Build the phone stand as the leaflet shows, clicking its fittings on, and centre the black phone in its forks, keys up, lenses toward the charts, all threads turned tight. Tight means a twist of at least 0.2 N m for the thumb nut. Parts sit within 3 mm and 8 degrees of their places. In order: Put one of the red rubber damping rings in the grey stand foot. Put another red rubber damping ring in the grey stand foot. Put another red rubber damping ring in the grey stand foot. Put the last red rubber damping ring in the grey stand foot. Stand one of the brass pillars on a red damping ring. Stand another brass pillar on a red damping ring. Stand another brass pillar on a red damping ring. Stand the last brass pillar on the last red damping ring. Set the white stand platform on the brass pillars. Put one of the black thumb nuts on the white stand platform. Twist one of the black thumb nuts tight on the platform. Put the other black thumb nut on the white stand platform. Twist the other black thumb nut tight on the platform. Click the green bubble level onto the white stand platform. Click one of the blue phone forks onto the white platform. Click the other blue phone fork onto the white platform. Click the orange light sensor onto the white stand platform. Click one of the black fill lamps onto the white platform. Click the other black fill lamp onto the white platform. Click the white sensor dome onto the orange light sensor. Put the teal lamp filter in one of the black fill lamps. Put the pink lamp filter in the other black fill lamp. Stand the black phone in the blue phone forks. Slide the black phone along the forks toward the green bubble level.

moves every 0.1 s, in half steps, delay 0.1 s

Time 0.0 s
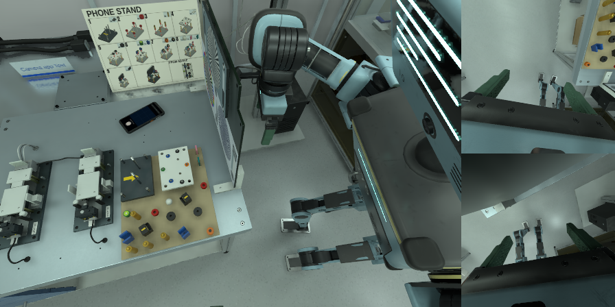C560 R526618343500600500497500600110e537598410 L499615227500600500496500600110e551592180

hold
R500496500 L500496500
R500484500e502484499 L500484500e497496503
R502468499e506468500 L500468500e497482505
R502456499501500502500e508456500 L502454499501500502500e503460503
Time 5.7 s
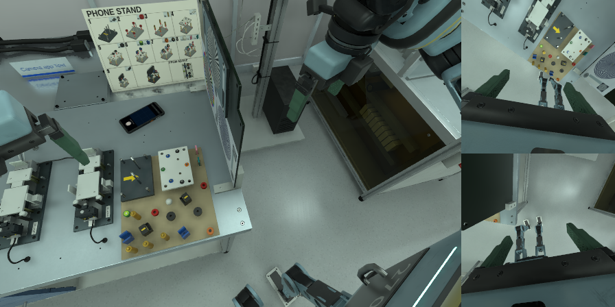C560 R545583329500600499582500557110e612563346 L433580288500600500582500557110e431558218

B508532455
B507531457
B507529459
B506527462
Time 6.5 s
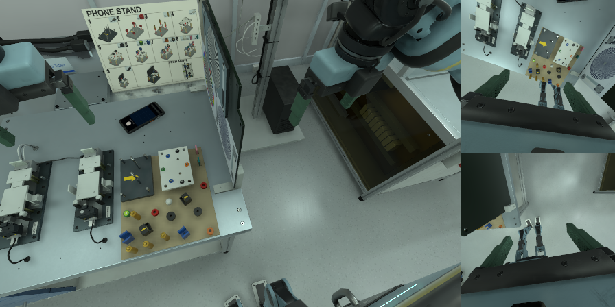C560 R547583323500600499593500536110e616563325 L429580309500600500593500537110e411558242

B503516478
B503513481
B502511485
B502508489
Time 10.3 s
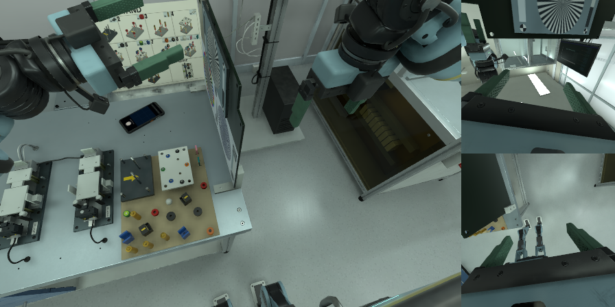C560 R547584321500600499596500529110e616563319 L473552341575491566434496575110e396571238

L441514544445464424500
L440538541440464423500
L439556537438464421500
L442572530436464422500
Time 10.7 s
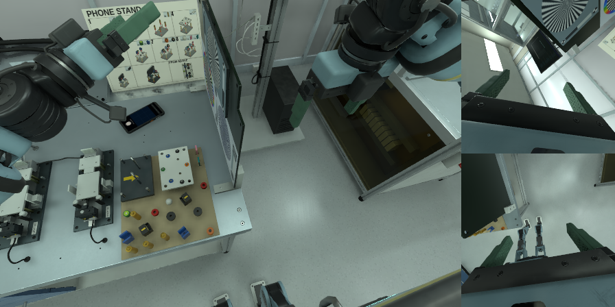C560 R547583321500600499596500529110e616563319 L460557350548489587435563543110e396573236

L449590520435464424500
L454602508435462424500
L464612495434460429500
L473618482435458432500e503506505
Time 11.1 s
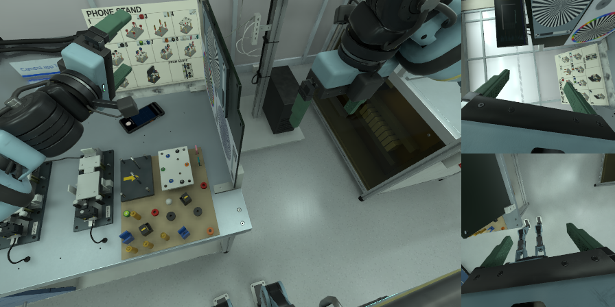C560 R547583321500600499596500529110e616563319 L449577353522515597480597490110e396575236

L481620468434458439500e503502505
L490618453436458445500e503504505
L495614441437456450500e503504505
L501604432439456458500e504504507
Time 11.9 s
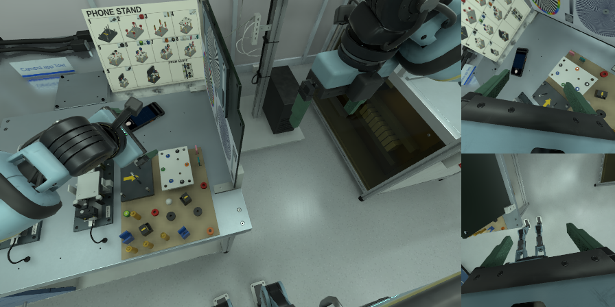C560 R548584322500600499596500529110e616563319 L447623328502583556566541437110e397577238

L510546419453470487500
L508540421458474490500
L508530428463476493500
L506524436466478497500
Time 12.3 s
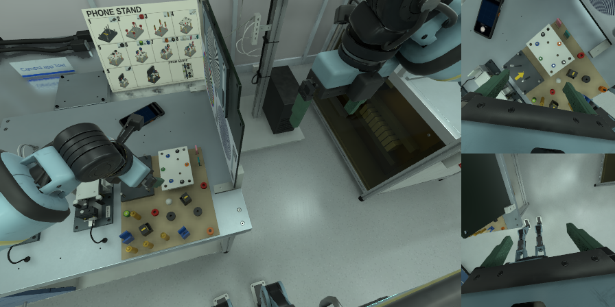C560 R548583321500600499596500529110e616563319 L449633310501596527582514445110e397579238

L506518445470482497500
L504512453475486500500
L502508460480490501500
L503504470484492500500
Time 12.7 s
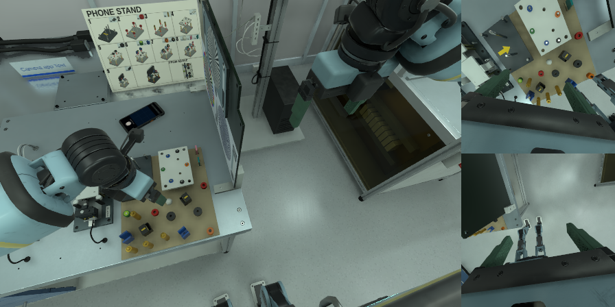C560 R547583321500600499596500529110e616563319 L450636299500600507589503454110e397579239

L501504481490494501500
L502502491494498500500
L501500496
L500500500500500500500
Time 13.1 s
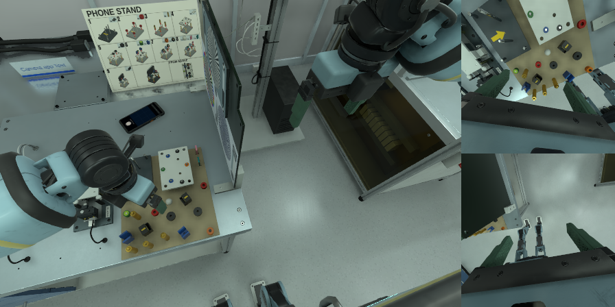C560 R547583321500600499596500529110e616563319 L450636295500600500590500457110e397579239

hold
hold
L500484500
L500462500500500500460
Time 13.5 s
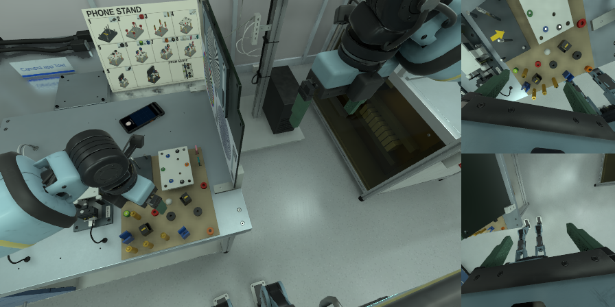C560 R547583321500600499596500529110e616563319 L450635295500600500590500457110e397579239

L500426500500500500460e498462501
L500402500500500500460e501450504
L500414500500500500460
L500450500500502500460
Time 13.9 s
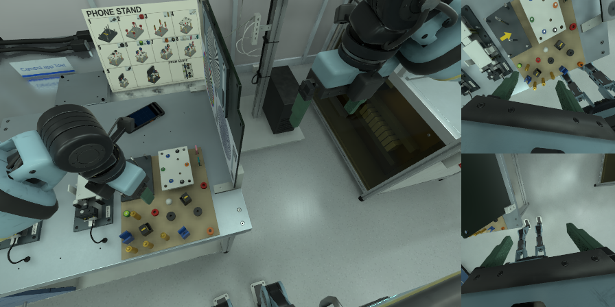C560 R548583321500600500596500529110e616563318 L450618295500600500591500458061e397571239

L500488500500502500467
L500520500
L500558500
L498584501
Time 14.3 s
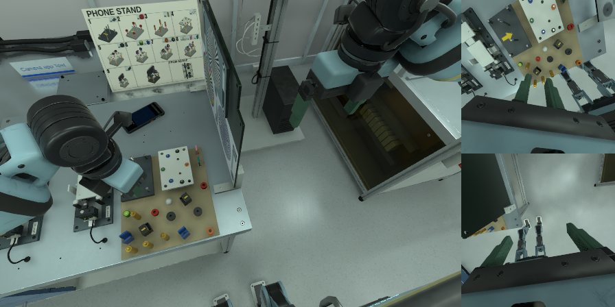C560 R548583321500600499596500529110e616563318 L450622295500600500590500457028e397573239

L498598501
L500600500
L500602500e504538501
L501600502
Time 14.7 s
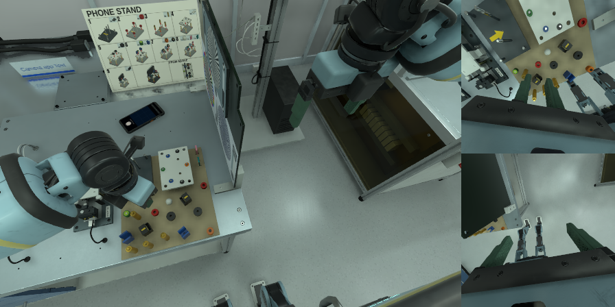C560 R547583321500600499596500529110e616563319 L450643295500600500590500457028e398582239

L501596502
L500586500
L499558498
L500530500
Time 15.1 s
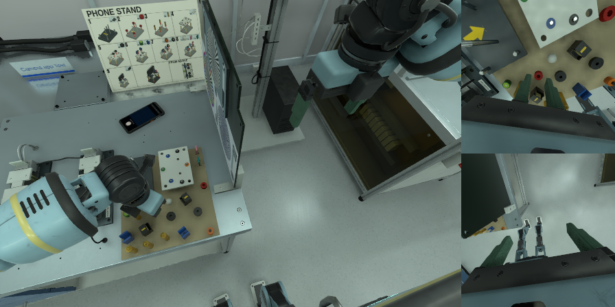C560 R547583322500600499596500529110e616563319 L450661295500600500590500457028e399590239

hold
L500502500
hold
L500500500500498500500
hold
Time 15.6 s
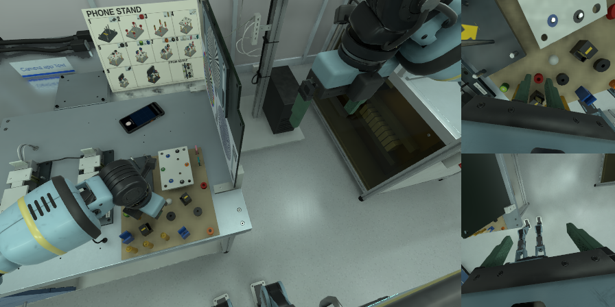C560 R547583321500600499596500529110e616563319 L450662295500600500590500457028e400590239

hold
L499506498
L501514496498502501500
L499520496
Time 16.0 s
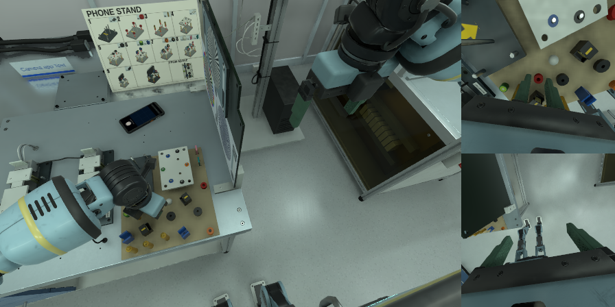C560 R548583321500600499596500529110e616563319 L450663295500600500590500457028e400591239

L499518498
L499512498
hold
hold
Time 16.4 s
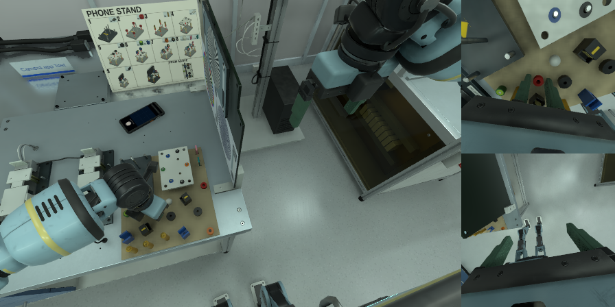C560 R547583321500600499596500529110e616563319 L450666294500600499590500457028e400592239

L500500500500500500484
hold
hold
hold
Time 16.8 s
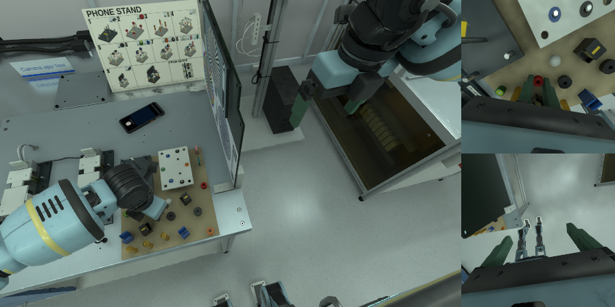C560 R547583321500600499596500529110e616563319 L450666294500600499590500457019e400592239

L500496500501500502492
L500482500
L499464502
L493446514499504498500e495468503
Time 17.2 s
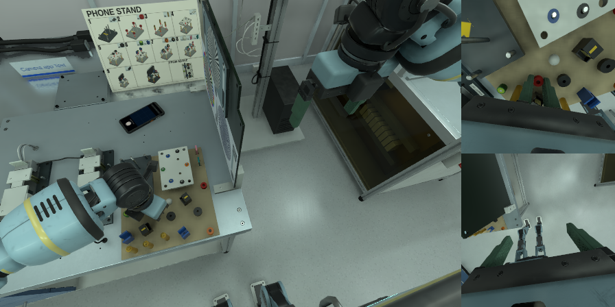C560 R547583322500600499596500529110e616563319 L450662295499600500590501457019e400591239

L489438530499510498500
L478456558500518500500
L470484576500524500500
L476498560500520500500
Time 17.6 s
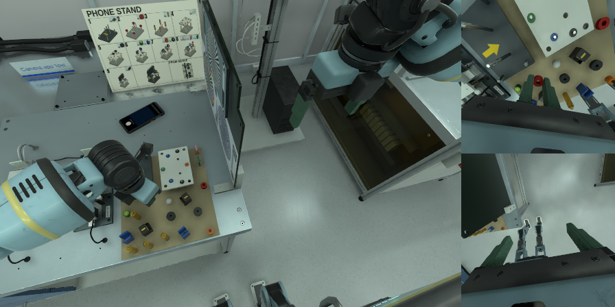C560 R548583321500600499596500529110e616563318 L446653306500600499584500446019e401586244

L488500532
L497500511502504501500
L499498502
hold
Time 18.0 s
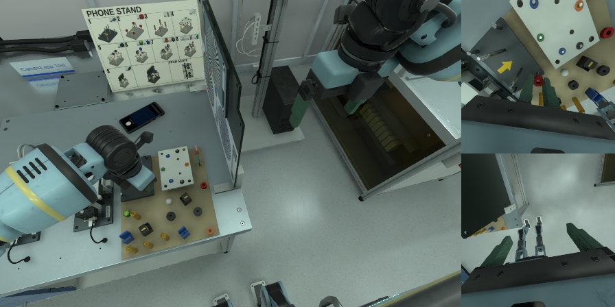C560 R548583321500600500596500529110e616563318 L444653310499600500581500442019e403586246

hold
L500504500
L500508500498498499500
L500514500
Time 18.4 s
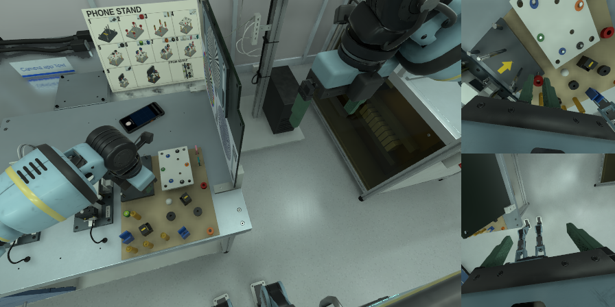C560 R547583321500600499596500529110e616563318 L444654310500600499581500442019e403586246

L498520501500500500500
L500524500
L500524500
L500524500
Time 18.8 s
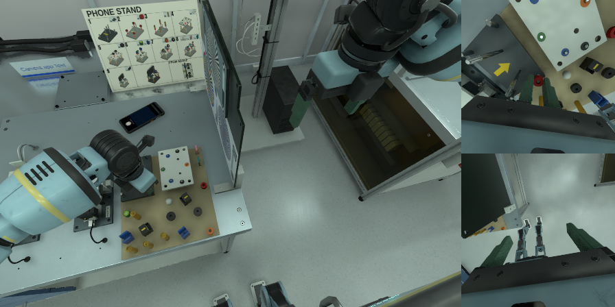C560 R547583321500600499596500529110e616563318 L444659310500600499581500442019e404588247

L500522500
L500516500
L500510500
L500504500
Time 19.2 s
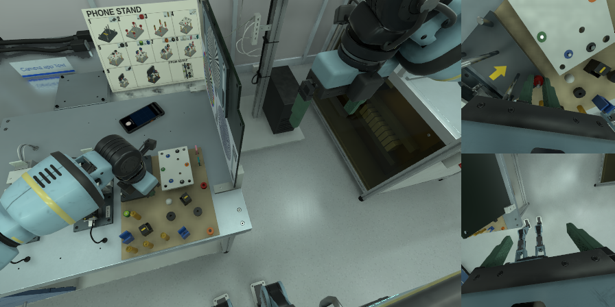C560 R547583322500600499596500529110e616563318 L444662310500600499581500442019e404590247

hold
hold
L500502500500500500515
L500502500500500500507
hold
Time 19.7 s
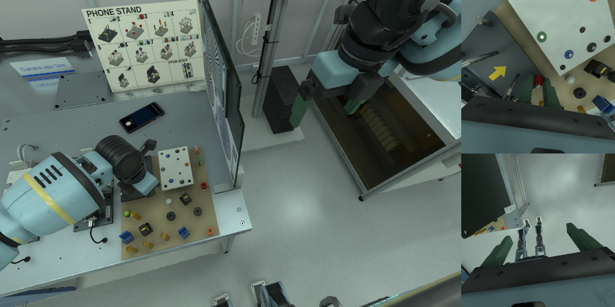C560 R547583321500600499596500529110e616563318 L444663310500600499581500442034e404590247

hold
L500490500
L500472500e496480501
L509458502500502500500
